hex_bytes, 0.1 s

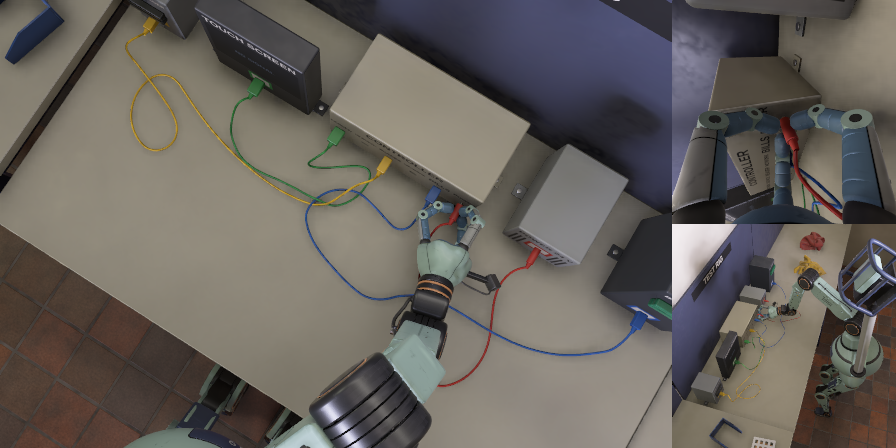R 221 1131 155, 33 34 88, -57 82 -10, 16, tips 0 -14 128, 16 7 130, -15 7 130. Base. Camera 1184, 0 99 11, 100 0 0

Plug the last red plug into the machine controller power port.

800800800800800800DAA8007ED80D8008008007F180E807800800800
